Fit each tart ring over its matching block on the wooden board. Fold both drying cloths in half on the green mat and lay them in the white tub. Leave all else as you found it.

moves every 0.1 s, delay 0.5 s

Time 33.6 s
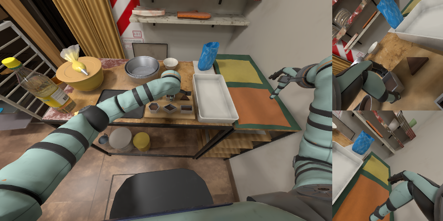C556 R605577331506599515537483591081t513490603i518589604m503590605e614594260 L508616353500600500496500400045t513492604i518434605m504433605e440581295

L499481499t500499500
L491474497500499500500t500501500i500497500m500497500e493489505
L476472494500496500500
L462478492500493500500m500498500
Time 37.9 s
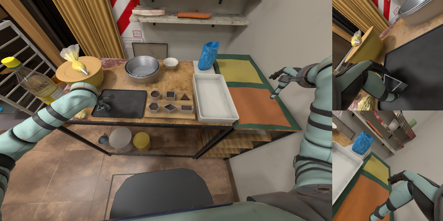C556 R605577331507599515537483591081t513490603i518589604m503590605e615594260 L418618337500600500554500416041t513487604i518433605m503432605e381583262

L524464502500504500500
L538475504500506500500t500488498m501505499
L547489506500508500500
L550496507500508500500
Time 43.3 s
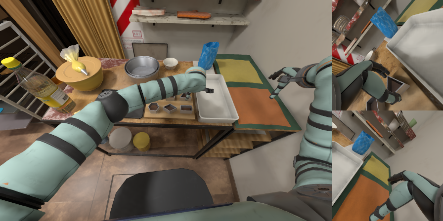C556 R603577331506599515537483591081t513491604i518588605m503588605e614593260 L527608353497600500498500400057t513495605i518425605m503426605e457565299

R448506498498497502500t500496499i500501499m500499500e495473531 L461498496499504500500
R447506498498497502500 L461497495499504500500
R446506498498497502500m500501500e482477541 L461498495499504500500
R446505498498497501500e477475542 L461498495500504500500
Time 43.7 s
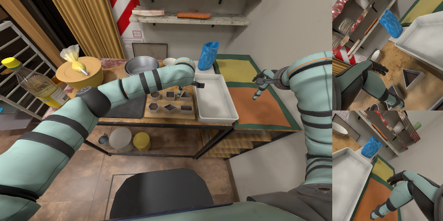C556 R587580331506599513535485592076t513496605i518584605m503585605e619585263 L514602352497600501494501400075t513504605i518417605m503417605e444565301

R446505498498497501500i500501500e471474542 L461497495500504500500
R446505498498496502500t500499500e467474539 L461497495499504500500
R447506497e464475536 L462498495499504499500
R447505497498497502500e458475534 L462497496499504500500
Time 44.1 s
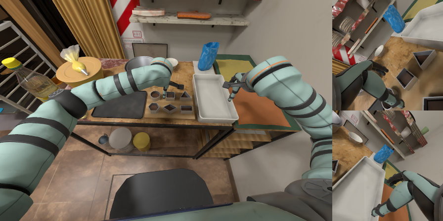C556 R564584331505599511532488594072t513498605i518582605m503582605e617572277 L497602350498600501488501401075t513504605i518417606m503417605e426567299

R447505498498497501500e454483530 L461497496500504500500
R447506498498497501500e451488525 L461498495500504500500
R446505498498497502500e451491520 L462497495499504500500
R447506498498497502500e450500516 L463497495499504500500
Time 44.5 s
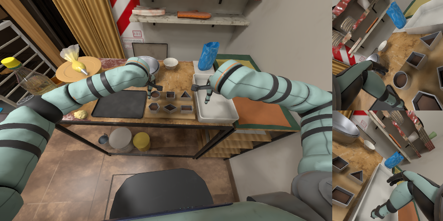C556 R541587331504600508528491596075t513496604i518583605m503583605e606559295 L481601348498600501481501402075t513504605i518417606m503417605e409568294

R448506498498497501500e450507512 L463497495500504500500
R448506498499497501500e450511507 L463497496500504500500
R447506498499497502500e451513503 L463497496499504500500
R448506498499497502500e452514499 L463498495499504500500
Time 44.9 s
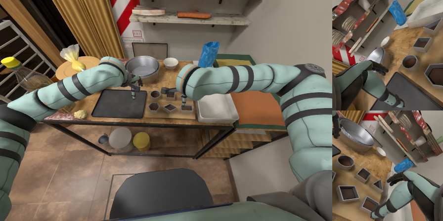C556 R515591331503600505524494597076t513495604i518583605m503583605e580549311 L461601347499600501474501403075t513504605i518417606m503417605e392567283

R449506498499497501500e453515495 L463498495500504500500
R451505498499497501500e455515492 L465496496500504500500
R461505497499498502500 L472497497500503500500
R472503498499498502500 L480498497500502500500
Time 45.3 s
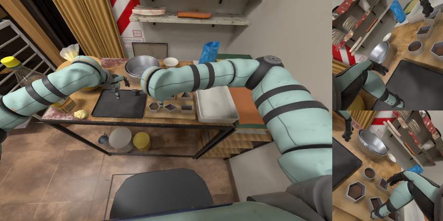C556 R495594331502600503521497598076t513495604i518583605m503583605e564550314 L447600345499600501469501405075t513504605i518417606m503417605e384565275

R485500499 L491498498
L499498499
hold
hold
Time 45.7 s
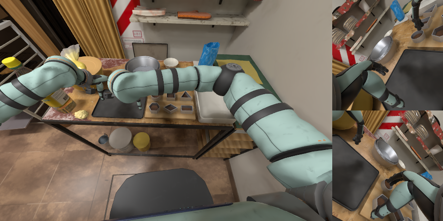C556 R473598331502600500517500598076t513495604i518583605m503583605e543556313 L430600344500600500462500407075t513504605i518417606m503417605e376562265

hold
hold
L502499499
R502498499 L503498499
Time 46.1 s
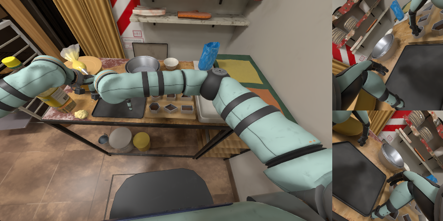C556 R465599331501600499516501599076t513495604i518583605m503583605e536557311 L424599344500600500461500408075t513504605i518417606m503417605e374561261

L503498499
hold
hold
hold
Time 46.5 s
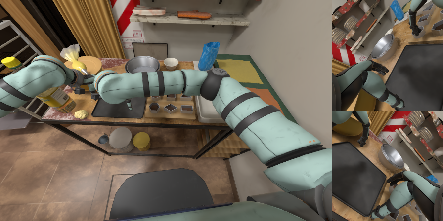C556 R465599330500600499516501599076t513495604i518583605m503583605e536557311 L424599344500600500461500408075t513504605i518417606m503417605e374561261

B500500498
B501499492
B503498483
B504498475
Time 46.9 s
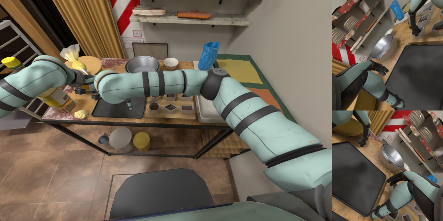C556 R465599331500600499516501599076t513495604i518583605m503583605e536557311 L425599344500600500461500408075t513504605i518417606m503417605e374561262

B505497466
B507496458
B508495451
B508494444
B509494438
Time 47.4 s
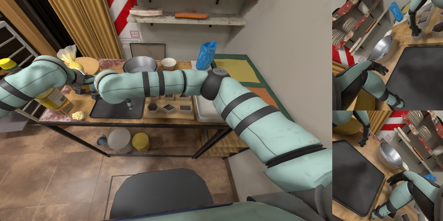C556 R465599331500600499516501599076t513495604i518583605m503583605e538557312 L425599344500600500461500408075t513504605i518417606m503417605e375561264

B510493433
B511492428
B512492425
R502499499 B512492423
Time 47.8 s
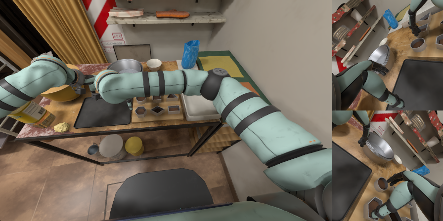C556 R465599331500600499516501599076t513495604i518583605m503583605e539557311 L425600344500600500461500408075t513504605i518417606m503417605e376561265

B512492421
B512492420
B512492421
B511492422
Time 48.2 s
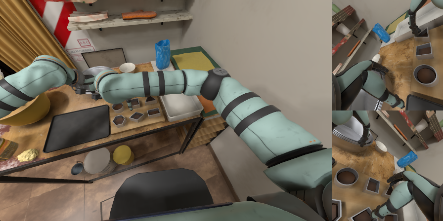C556 R465599331500600499516501599076t513495604i518583605m503583605e540557311 L425599344500600500461500408075t513504605i518417606m503417605e376561266

B511492425
B511492428
B510493433
B510494438
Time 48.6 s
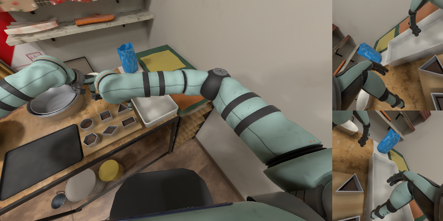C556 R465599330500600499516501599076t513495604i518583605m503583605e540557311 L425599343500600500461500408075t513504605i518417606m503417605e376561266

B509495444
B507495450
B506496457
B505497466
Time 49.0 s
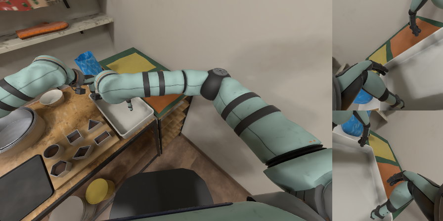C556 R465599330500600499516501599076t513495604i518583605m503583605e536557311 L425599343500600500461500408075t513504605i518417606m503417605e374561262

B504497474
B503498482
B502499492
hold
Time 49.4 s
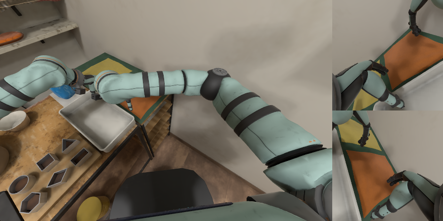C556 R465599330500600499516501599076t513495604i518583605m503583605e536557311 L425600343500600500461500408075t513504605i518417606m503417605e374561261

hold
hold
hold
hold
